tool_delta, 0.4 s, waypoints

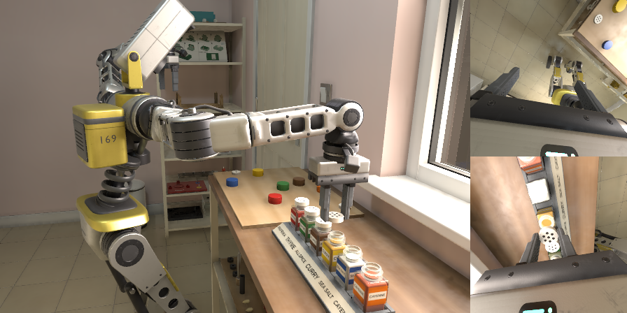R 208 306 696, -1 100 0, -98 -1 -21, 35. L -266 92 1455, 0 100 0, 58 0 -82, 110. Base. Camera 452, 0 25 97, 100 0 0

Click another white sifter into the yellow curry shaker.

R511497521500501500490 L500500500 B500500500
